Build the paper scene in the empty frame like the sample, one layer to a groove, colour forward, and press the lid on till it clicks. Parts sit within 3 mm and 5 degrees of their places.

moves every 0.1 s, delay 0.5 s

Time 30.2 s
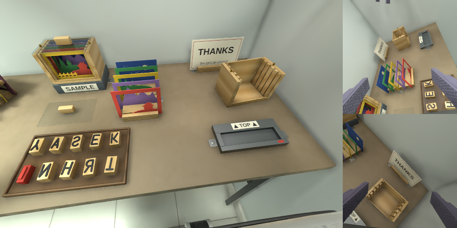C550 R564516353470583547568484571128e534473266 L427528301577549541526535410128e367561237

hold
R494494501500500502500
R484485504500501505500
R473476506501502508500
R464469507501502511500
R460465508501502512500
R460464509502501513500
R461463509502501513500
R461463509501502513500
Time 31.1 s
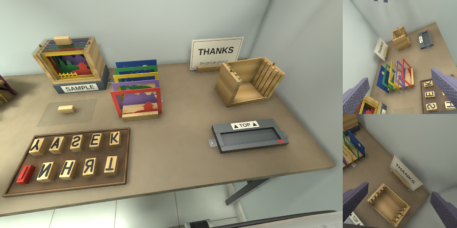C550 R559511354466581548570488571128e534473266 L427528301577549541526535410128e367561237

R461464509501502513500
R461464509502502513500
R461464509502502513500
R461463509502502513500
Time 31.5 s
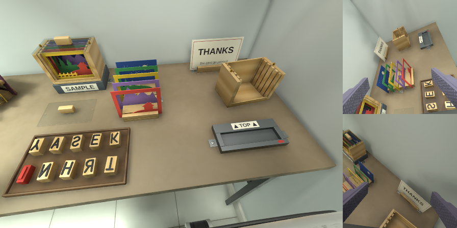C550 R542496357453573550573499569128e534472265 L427528301577549541526535410128e367561237

R461463509501502513500
R461463509501502513500
R462463509502502513500
R462464509502502513500
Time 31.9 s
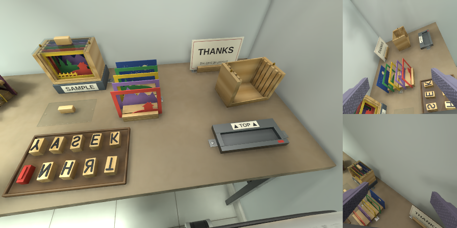C550 R525480361442562553574512566128e535472265 L427528301577549541526535410128e367561237

R467468508502501512500
R475475506501501509500
R485484504501501506500
R494493502
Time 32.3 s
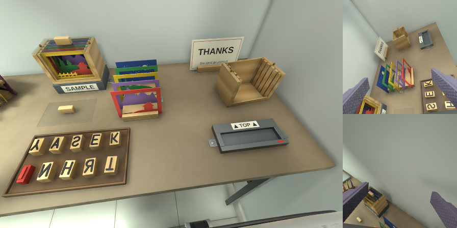C550 R510466365434552555573524564128e536473268 L427528301577549541526535410128e367561237

hold
hold
hold
B501500494
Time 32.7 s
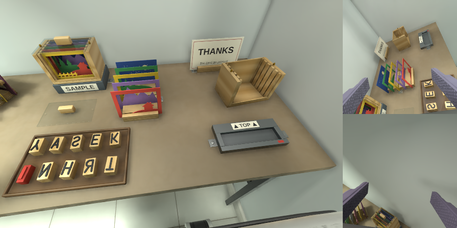C550 R494451368428539558569535563128e538475272 L427528301577549541526535410128e367561237

B504500480
L501500501 B508500462
R503501501 B512499448
B513499442
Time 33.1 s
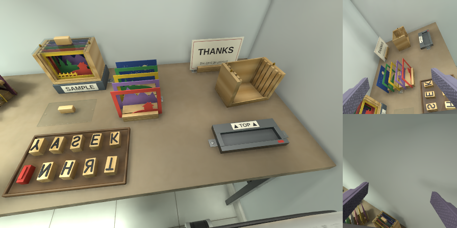C550 R494450368428537558569536563128e538475273 L427528301577549541526535410128e367561237

B512499445
B510500454
B506500470
R498500500 B502500488
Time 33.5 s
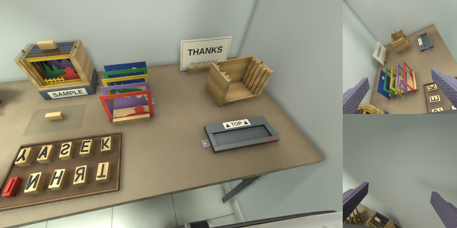C550 R494450368428537558569536563128e537475273 L427528301577549541526535410128e367561234

hold
L499500499
hold
L500500500
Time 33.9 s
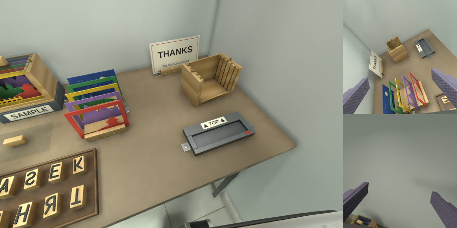C550 R494450368427537558569536563128e538475272 L427528301577549541525535410128e367561235

hold
hold
L500508510497499501460
L500516521493498502460
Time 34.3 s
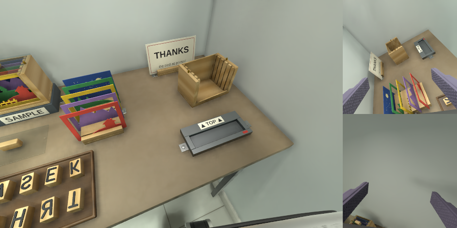C550 R494450368428537558569536563128e538475273 L427528301577549541526535410128e367561238

L499523531490497502460
L499527537488497503500
L499529539487496503460
L499530539487495504460
L499530539487496504460
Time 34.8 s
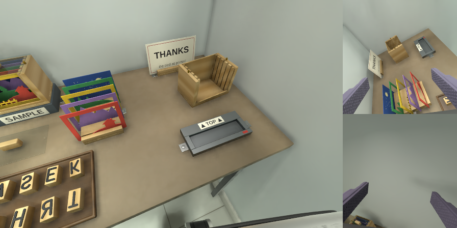C550 R494450368428537558569536563128e538475273 L427529302577550540526534409128e367560238

L499530539487496503467
L500529539488496503500e514492527
L499528537488496504500e515489526
L499523530490496504500
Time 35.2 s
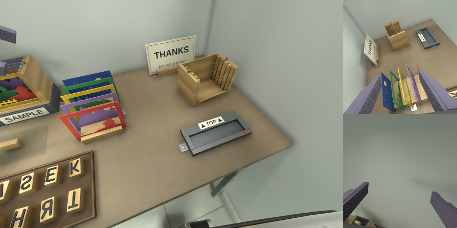C550 R494450368428537558569536563128e538475272 L427542319573561532529516406067e369558247

L500517522493497503500
L499508512
L499502504
hold
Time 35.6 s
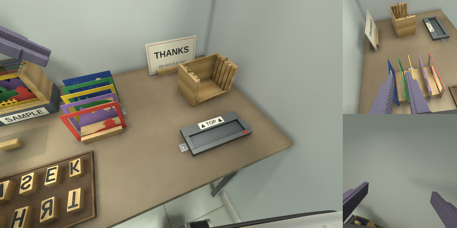C550 R494450368428537558569536563128e538475272 L426555336568570523533498406024e376556261

hold
L507508502500499500500
L515516505
L519521506499500499500
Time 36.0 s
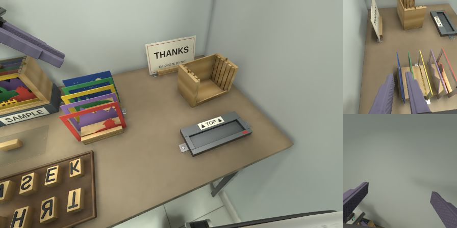C550 R494451368428537558569536563128e538475272 L426561344565574518536491407024e381553269

L519522506
L518521506
L515517505
L509509503
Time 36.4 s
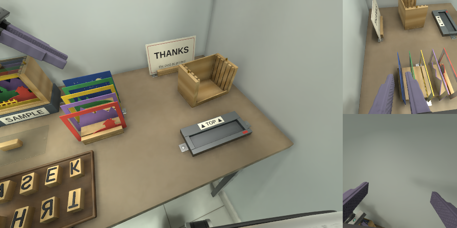C550 R494451368428537558569536563128e538475272 L427562345565574519537491408024e381554269

hold
L500500500
L499500500500499500476
hold
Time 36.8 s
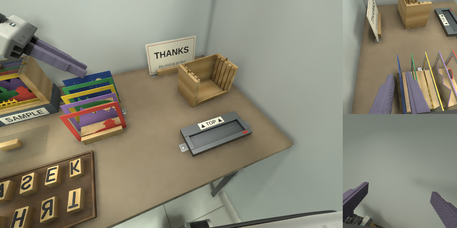C550 R494451368428537558569536563128e538475272 L436573348565574518537490408024e384559270

hold
hold
L500498500
L499487501
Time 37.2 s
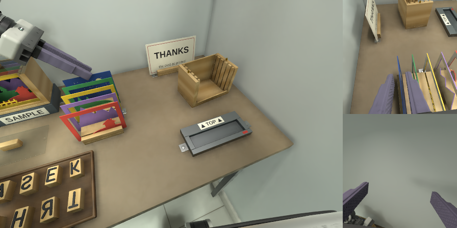C550 R494451368428537558569536563128e538475272 L438574348565574518537490408024e385560270

L499473503
L501461504
L505455505
L513455507
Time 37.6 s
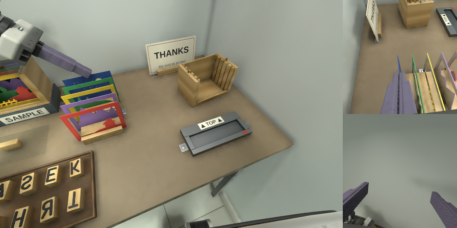C550 R494451368428537558569536563128e538475272 L438574348565574519538490408001e384560270

L524459508501499500500
L535470509
L543481510502498501500
L548491511502498501500
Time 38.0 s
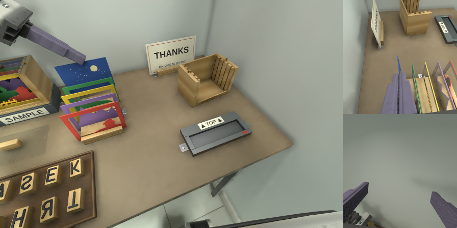C550 R494451368428537558569536563128e538475272 L437564349565573519538490408001e386554274

L550497510502498500500
L550501509502498500500
L549501509502498500500
L549500509e528500513
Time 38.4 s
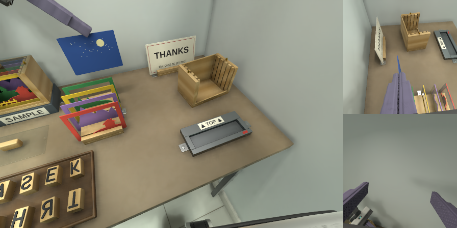C550 R494451368428537558569536563128e538475272 L450545353565574520539491408001e393544282

L549500509502498501500
L550500509502498501500
L550500509502498500500
L549500509502498500500
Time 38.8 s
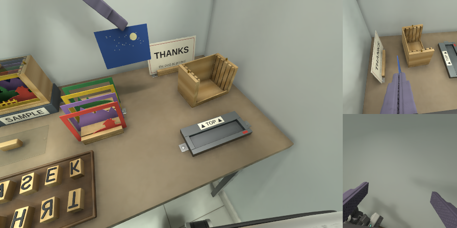C550 R494451368428537558569536563128e538475272 L472544357563574524542494409001e403542288

L549500509502498500500
L549500509502498500500
L547500509
L538500508502499501500
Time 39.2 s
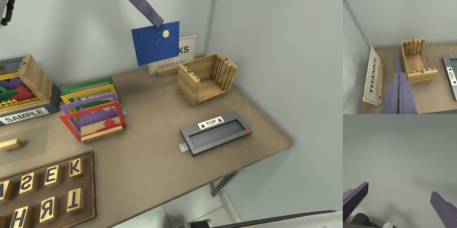C550 R494450368428537558569536563128e538475273 L494544361561574527544496410001e416539294

L528500505
L514500503501499500500
L504500501
hold
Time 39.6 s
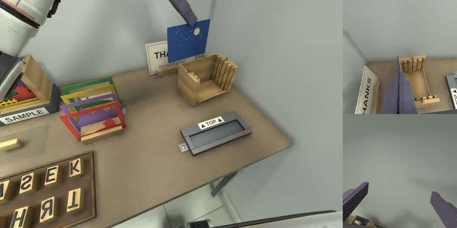C550 R494450368428537558569536563128e538475273 L516544365560574530546498411001e431535297

hold
L499503501
L499508501500500499500
L499514501
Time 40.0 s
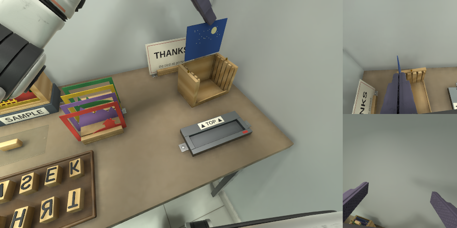C550 R494450368428537558569536563128e538475273 L526545367559574532547500412001e442531297

L500519501
L500527500
L500533500
L500536500e496527500
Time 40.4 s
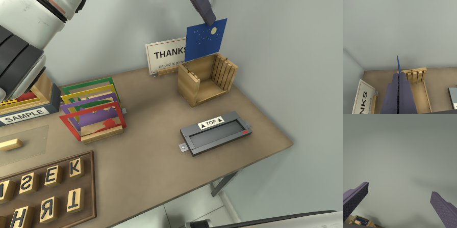C550 R494450368428537558569536563128e538475273 L526545367559574532547500412001e442532297

L500535500499501500500
L500528500
L500519500500500500500
L500511499
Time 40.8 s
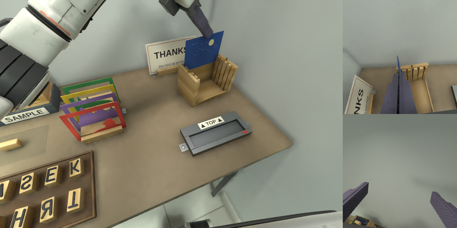C550 R494450368428537558569536563128e538475273 L526556368560573532547500412001e439538297

L500506500500500500510
L500502500500500500508
hold
hold
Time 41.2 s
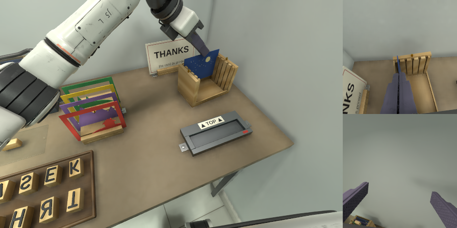C550 R494450368428537558569536563128e539475273 L526569368560574531547499412001e437548297

hold
hold
hold
hold
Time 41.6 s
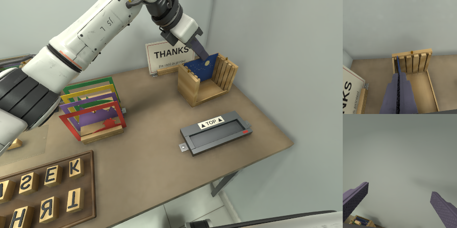C550 R494450368428537558569536563128e539475273 L526571368560574531547500412010e437550296

L499486500
L495472498
L482471490499501500500
L467479482499501501517
L457490477498501500500
L454499475498502500500
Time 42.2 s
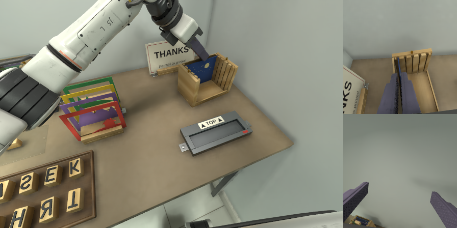C550 R494450368428537558569536563128e539475273 L526571368560574531547500412007e437550297

L453503474498503500500
L453503474497502501500
L453502474497502501500
L453503474497502500500e465512481
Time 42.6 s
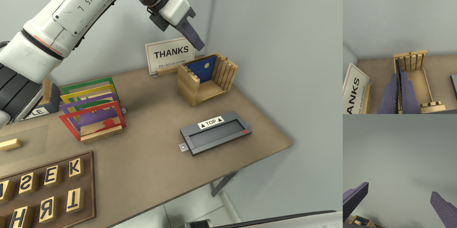C550 R494450368428537558569536563128e538475273 L518560363560574531546499411007e430546296

L452503474497502500500
L452503474498503501500
L453503474498503501500
L453503474497502501500
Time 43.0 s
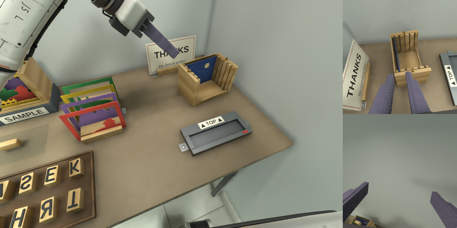C550 R494450368427537558569536563128e539475273 L497560352560575528544497410024e411551291

L452502474497502500500
L452502474497502500500
L453503474498502501500
L454502475498503501500
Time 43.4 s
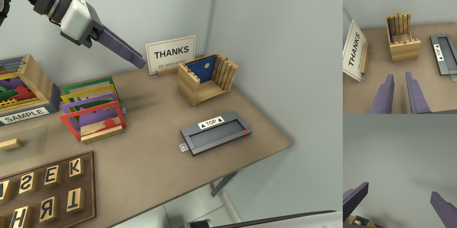C550 R494450368427537558569536563128e538475273 L476561341561576524542495409024e395555281

L462502480
L472502486498501500500
L485501492
hold
